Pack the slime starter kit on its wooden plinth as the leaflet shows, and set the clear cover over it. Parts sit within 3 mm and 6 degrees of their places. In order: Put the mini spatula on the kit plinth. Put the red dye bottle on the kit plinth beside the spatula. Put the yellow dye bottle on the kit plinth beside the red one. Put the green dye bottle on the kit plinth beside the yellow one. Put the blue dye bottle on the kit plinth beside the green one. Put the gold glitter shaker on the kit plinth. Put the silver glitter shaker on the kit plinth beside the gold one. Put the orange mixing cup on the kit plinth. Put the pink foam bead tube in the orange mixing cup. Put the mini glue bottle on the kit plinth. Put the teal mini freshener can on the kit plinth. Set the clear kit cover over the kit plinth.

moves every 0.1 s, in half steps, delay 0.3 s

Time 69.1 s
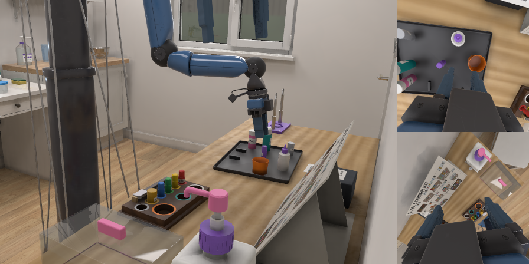C517 R520507425513599491407509463094e452478474 L565595565518598489454499411039e477531592

L579498574500500494500
L573508570500500494500
L564522563
L544536545499498498500
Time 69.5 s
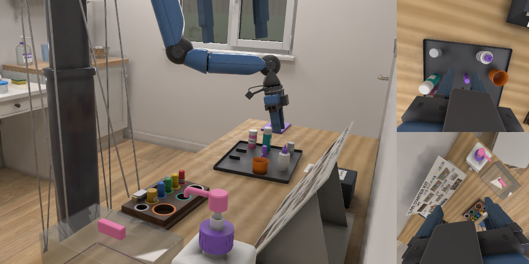C517 R520507425513599491407509463094e452478474 L583595582522597488454499411039e491528594

L525542524
L510538509501500497500
L501526502
L497512499
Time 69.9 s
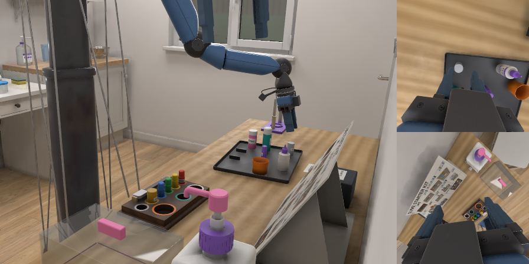C517 R520507425513599491407508463094e452478474 L597601595524596487454499411039e507521599

hold
hold
hold
L500518500
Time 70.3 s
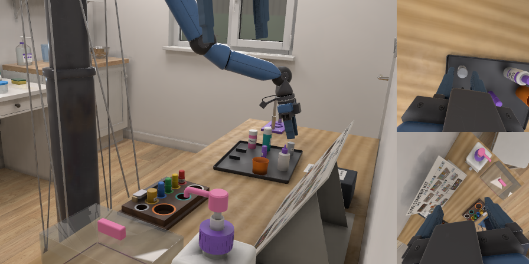C517 R520507425513599491407508463094e452478474 L598606596525596487454500411039e509520599

L499534498
L499536498
L500532500
L500524500
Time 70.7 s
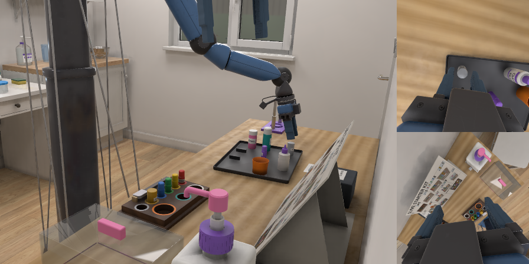C517 R520507425513599491407509463094e452478474 L598609596525596487454500411039e511518599

L500516500
L500508500
hold
hold
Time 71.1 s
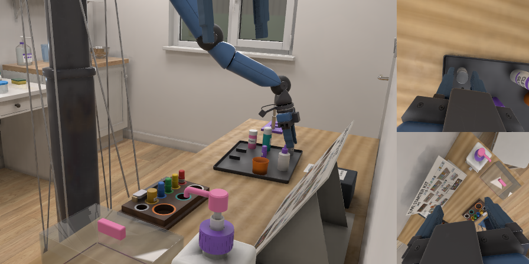C517 R520507425513599491407508463094e452478474 L598615596525596487454500411039e515516599

L500498500500500500482
hold
hold
hold
hold
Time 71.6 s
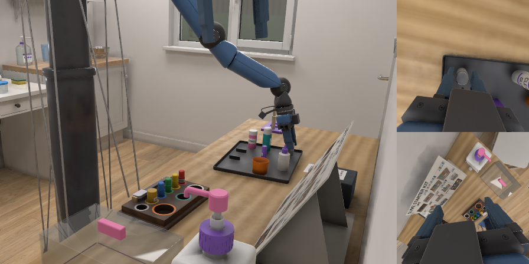C517 R520507425513599491407508463094e452478474 L598616596525596487454500411039e517515599

hold
L500496500
L500478500500500500493
L497458499500500500504
L484442487
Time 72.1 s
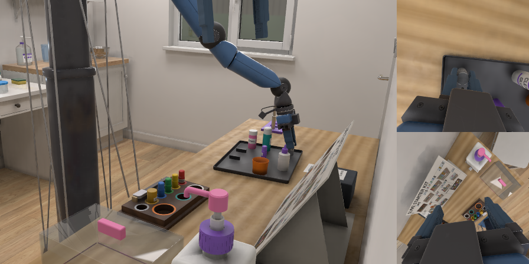C517 R520507425513599491407508463094e452478474 L598616596525596487454500411026e517515599

L472432474
L455442458
L437460441
L427480430
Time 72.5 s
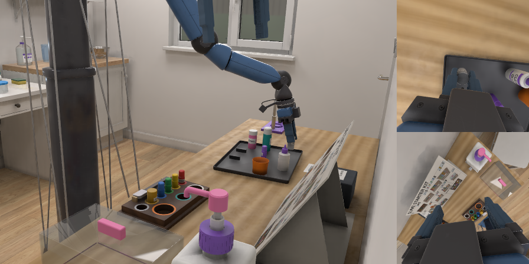C517 R520507425513599491407508463094e452478474 L596606594525596487454500411026e504522597

L424494425
L424500425
L423500428
L423498428
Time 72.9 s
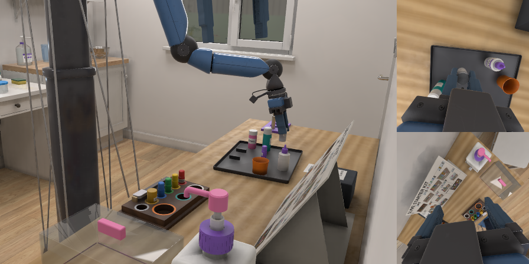C517 R520507425513599491407508463094e452478474 L584598583526596488454501411026e491528594

L425498427
L424498425
L423500428
L423500428
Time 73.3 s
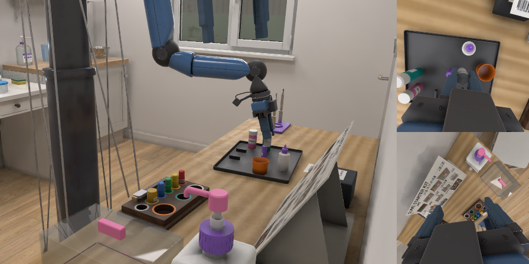C517 R520507425513599491407508463094e452478474 L567598566526596488454501411026e475531593

L425498427
L425498427
L425498427
L425500427
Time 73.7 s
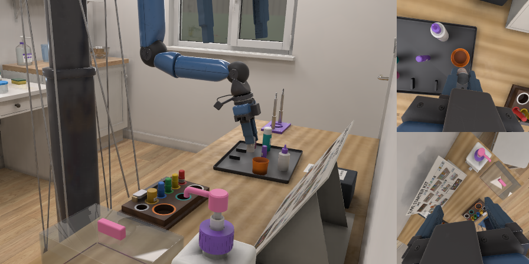C517 R520507425513599491407508463094e452478474 L550597550526596488454501411026e465531595

L427500426
L427498426
L424498425
L425498427
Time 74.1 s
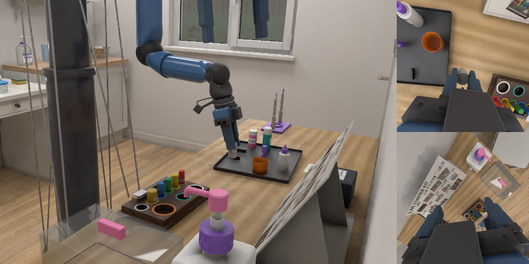C517 R520507425513599491407508463094e452478474 L533597534526596488454501411026e462531598

L425498427
L424498425
L424498425
L426498424
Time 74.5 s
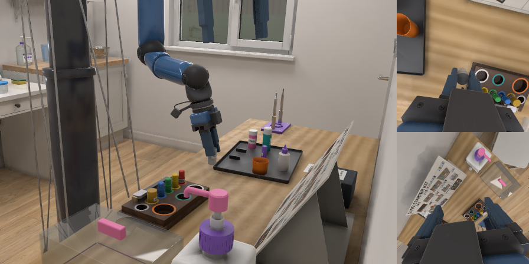C517 R520507425513599491407508463094e452478474 L517597518526596487454501411026e464531596

L426498424
L424498425
L424498425
L425502427
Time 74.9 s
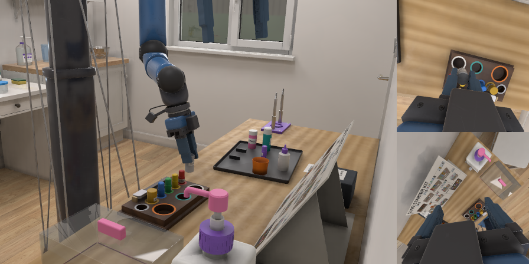C517 R520507425513599491407508463094e452478474 L500596502526596487454501411026e466531587

L426508429
L438522439
L453540454
L472546473
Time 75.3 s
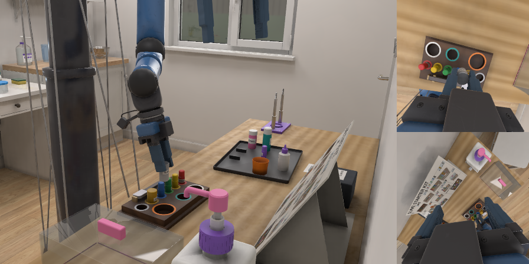C517 R520507425513599491407508463094e452478474 L483597485526596487454501411026e465528572

L489540489
L497528499
L500516500
L500506500
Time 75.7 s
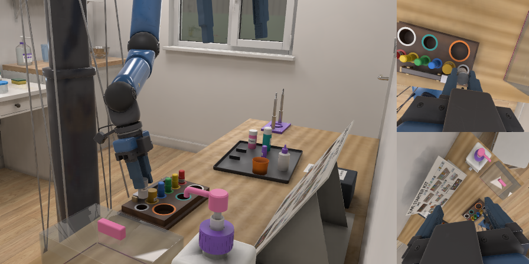C517 R520507425513599491407509463094e452478474 L472604475526596488454501411026e462523558

hold
hold
L498504501
L498506501
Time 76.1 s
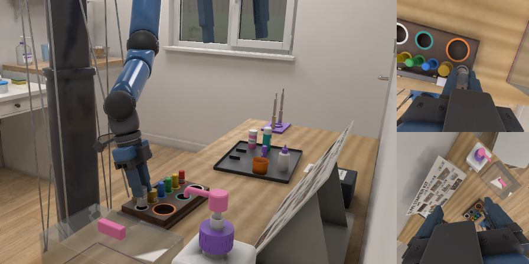C517 R520507425513599491407508463094e452478474 L472609475525596487454500411026e462522556

L500508500
L502512499
L502516499
L500518500
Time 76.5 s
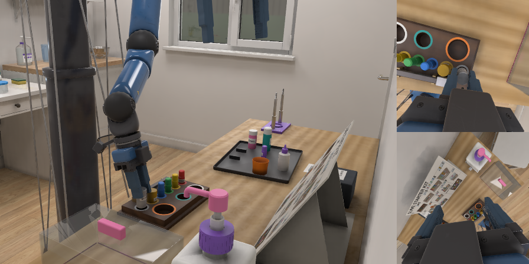C517 R520507425513599491407509463094e452478474 L471610475525596487454500411026e462522556

L498518501
L498514501
hold
hold
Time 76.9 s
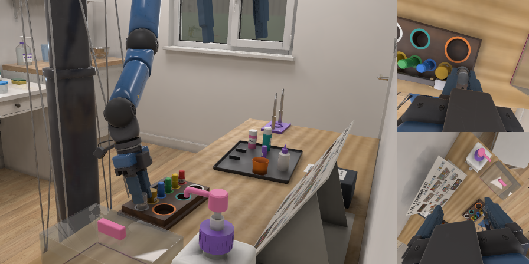C517 R520507425513599491407508463094e452478474 L472614474525596487454500411026e461521553

L500500500500500500510
L500500500500500500506
hold
hold
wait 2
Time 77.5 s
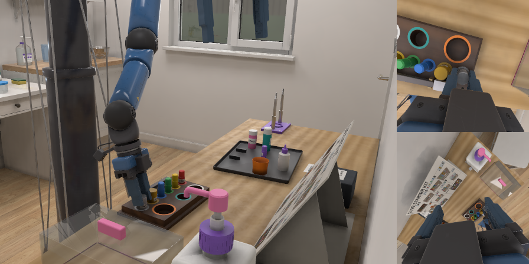C517 R520507425513599491407508463094e452478474 L471615475525596487454500411026e461520552

L500496500
L501478502
L507458506
L528446526
L551446546
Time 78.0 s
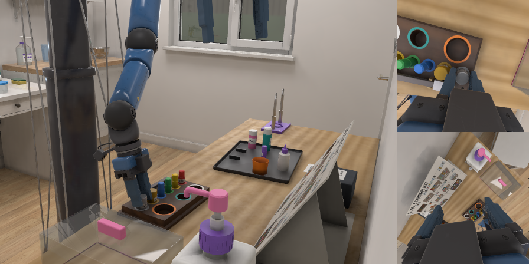C517 R520507425513599491407508463094e452478474 L472615474525596487454500411032e461521552

L568464561501500502500
L579480567501500502536
L582490570
L581494571503500501500
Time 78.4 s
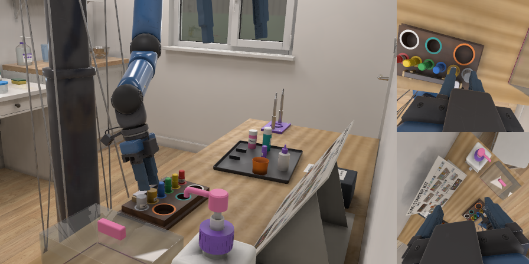C517 R520507425513599491407509463094e452478474 L479603481525596487454500411032e465527569

L581496571
L581496571
L581494571500500500500
L581494571501500502500
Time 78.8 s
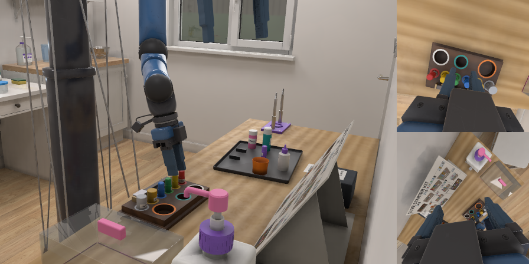C517 R520507425513599491407508463094e452478474 L495601494523596487454500411037e467530579

L581496571
L582496568502498499500
L582494568503498501500
L580494569
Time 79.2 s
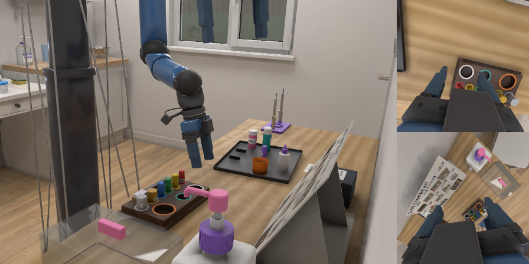C517 R520507425513599491407509463094e452478474 L513600510522597487453499412068e467531589

L580494569502500499500
L580494569502500499500
L582494570503500501500
L582496568
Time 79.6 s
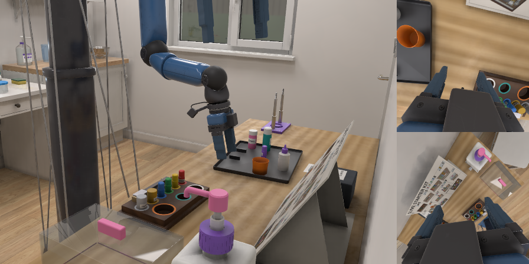C517 R520507425513599491407509463094e452478474 L531599525521597488454499411068e467531592

L576504564
L569512558
L550526543503500501500
L532536526
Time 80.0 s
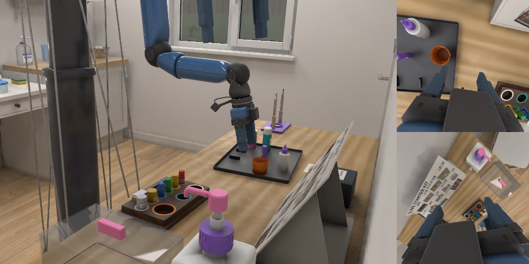C517 R520507425513599491407509463094e452478474 L549598540520597489454499411068e472531591

L516534513
L504524505
L500512500
hold
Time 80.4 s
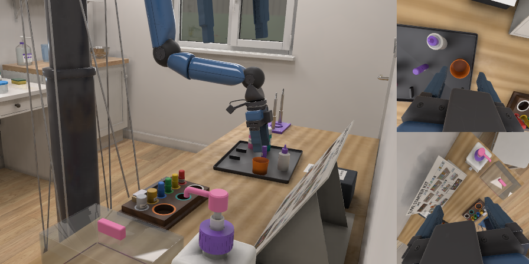C517 R520507425513599491407508463094e452478474 L561604550519598490454500411068e479530589

L500498500
hold
L500502500
L500516500
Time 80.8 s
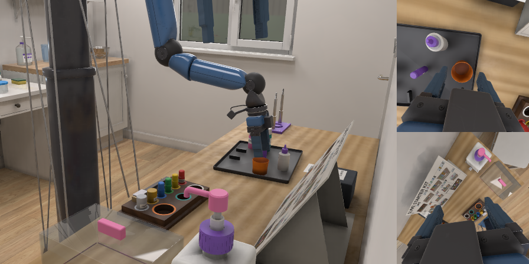C517 R520507425513599491407508463094e452478474 L561607550519598490454500411068e480530589

L498532501
L498536501
L498530501
L498524501
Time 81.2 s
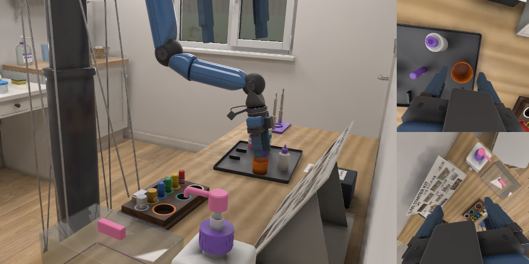C517 R520507425513599491407508463094e452478474 L562608550519598490454500411068e480530588

L500518500
L500508500
hold
hold
